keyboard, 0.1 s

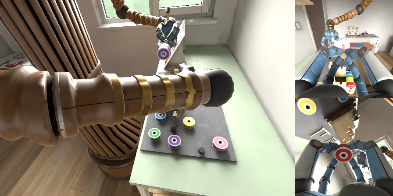R 113 360 466, -1 58 81, -19 -80 57, 52, tips 0 -35 178, 34 0 178, -1 36 178, -37 0 178. L 65 265 722, -18 0 -98, -70 -71 13, 16, tips 0 17 179, 19 0 179, 0 -18 179, -18 0 179. Base. Camera 602, -7 66 75, 99 11 0

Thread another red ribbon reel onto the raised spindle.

R> a11 r12 w5 i5 e2 j1 x15 L> x15
